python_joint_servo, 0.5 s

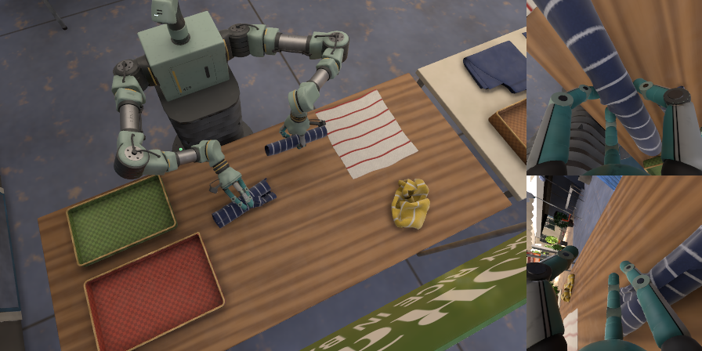R joints 99 17 -122 117 40 -88 -38, 600 -5 97, 88 22 -42, -41 -10 -91, 49, tips 0 -64 147, 12 12 155, -15 8 155. L joints 105 55 -95 115 -118 111 24, 445 274 137, 3 0 -100, 100 0 3, 45, tips 0 39 148, 19 -18 145, -19 -18 144. Torso joints 257. Base. Camera 927 -88 1203, -34 16 -93, 41 91 1
right.servo_j([1.728, 0.291, -2.136, 2.037, 0.689, -1.536, -0.657])
right.gripper.move(0.049)
right.move_thumb(0.000, -0.064, 0.147)
right.move_index(0.012, 0.012, 0.155)
right.move_middle(-0.015, 0.008, 0.155)
left.servo_j([1.827, 0.960, -1.666, 2.012, -2.056, 1.944, 0.416])
left.gripper.move(0.045)
left.move_thumb(0.000, 0.039, 0.148)
left.move_index(0.019, -0.018, 0.145)
left.move_middle(-0.019, -0.018, 0.144)
torso.move(0.257)
base.move(0.000, 0.000, 0.000)

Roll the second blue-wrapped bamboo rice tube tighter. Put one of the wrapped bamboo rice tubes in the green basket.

right.servo_j([1.719, 0.332, -2.120, 2.269, 0.784, -1.805, -0.522])
right.gripper.move(0.050)
left.servo_j([1.830, 0.960, -1.666, 2.011, -2.056, 1.946, 0.415])
left.gripper.move(0.031)
left.move_thumb(0.000, 0.019, 0.142)
left.move_index(0.011, -0.007, 0.140)
left.move_middle(-0.011, -0.006, 0.140)
